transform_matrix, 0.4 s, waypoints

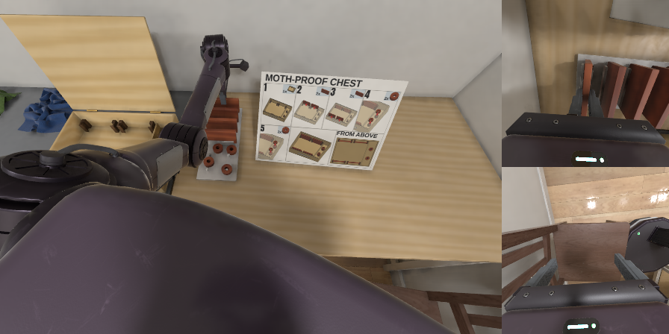R 29 -609 813, 0 0 -100, -42 91 0, 110. L 622 416 877, 0 0 -100, -91 -42 0, 11. Base. Head 27 61. Camera 112 30 1468, 43 22 -87, 46 -89 0
right matrix: -0.907 -0.422 0.001 0.029 -0.422 0.907 0.001 -0.609 -0.001 0.000 -1.000 0.813; gripper: 0.110
left matrix: 0.424 -0.905 0.004 0.622 -0.905 -0.424 -0.001 0.416 0.003 -0.003 -1.000 0.877; gripper: 0.011
base: 0.000 0.000 0.000
head: 0.479 1.063

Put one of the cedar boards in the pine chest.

right matrix: -0.907 -0.422 0.001 0.029 -0.422 0.907 0.001 -0.609 -0.001 0.001 -1.000 0.813
left matrix: 0.424 -0.905 0.043 0.614 -0.906 -0.423 0.021 0.415 0.000 -0.048 -0.999 0.950; gripper: 0.000
base: 0.000 0.000 -0.001
